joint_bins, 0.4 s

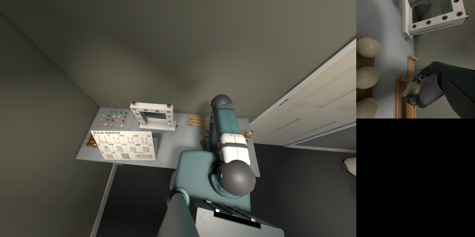R joints -8 93 139 -106 -46, 313 21 109, 46 -38 -80, 72 68 10, 31, tips 15 24 124, 21 70 126, 4 70 125. Torso joints 875. Base. Head 12 62. Camera 3 187 1028, 46 10 -88, 22 -98 0

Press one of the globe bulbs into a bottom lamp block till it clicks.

95 128 121 127 96 43 128 128 128 128 128 128 128 128 128 128 128 128 128 128 128
